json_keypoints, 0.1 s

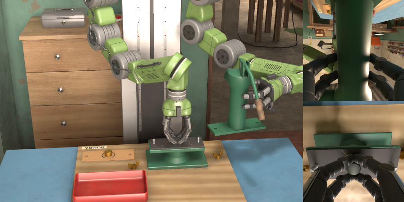R 476 53 94, 0 0 -100, -2 100 0, 0, tips 19 -4 147, 18 7 147, -18 6 146, -18 -5 146. L 471 260 235, 31 -94 -10, 95 32 -1, 51, tips 19 32 146, 18 -34 146, -18 -34 146, -18 33 146. Base. Camera 1903 -97 864, -91 4 -40, 5 100 -1
{"right": {"points": [475.5, 53.6, 213.8, 476.0, 43.5, 93.8, 475.6, 63.5, 93.7], "thumb": [18.8, -4.2, 146.8], "index": [18.4, 6.6, 146.7], "middle": [-18.4, 6.0, 146.4], "ring": [-18.4, -5.1, 146.3]}, "left": {"points": [433.2, 373.2, 246.8, 504.4, 271.1, 234.7, 437.4, 248.7, 235.3], "thumb": [19.0, 32.5, 146.0], "index": [18.4, -34.1, 146.0], "middle": [-18.4, -33.6, 146.3], "ring": [-18.4, 33.1, 146.2]}, "base": [0.0, 0.0, 0.000]}

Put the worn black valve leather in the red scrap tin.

{"right": {"points": [474.9, 53.0, 215.6, 475.6, 42.7, 95.6, 475.2, 63.0, 95.6], "thumb": [18.7, 12.1, 138.0], "index": [18.4, -16.9, 133.7], "middle": [-18.4, -15.4, 133.9], "ring": [-18.4, 17.5, 133.5]}, "left": {"points": [432.3, 373.0, 250.0, 496.5, 268.5, 238.6, 443.7, 250.8, 238.7], "thumb": [18.5, 4.3, 136.0], "index": [18.4, 6.8, 129.5], "middle": [-18.4, 7.0, 129.7], "ring": [-18.4, -7.5, 129.7]}}
